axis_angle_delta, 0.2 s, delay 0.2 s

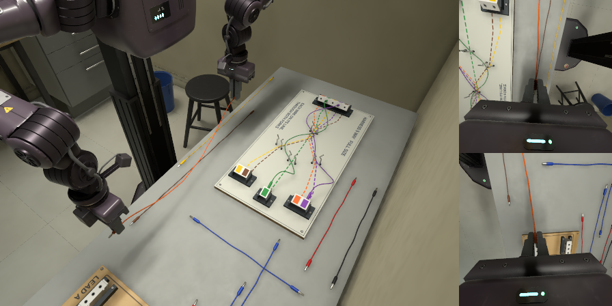R 330 -453 168, 7 5 -100, 100 4 7, 6. L 279 101 170, 1 -4 -100, -100 -4 -1, 6. Base. Camera 735 -578 772, -39 55 -74, 82 57 -1

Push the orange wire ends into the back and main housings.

right position: 7.1 7.4 1.3; rotation: 0.48 -0.82 0.31 4.4; gripper: 0.0
left position: 3.2 7.0 1.2; rotation: -0.61 0.07 0.79 2.4; gripper: 0.0
base: 0.0 0.0 0.0
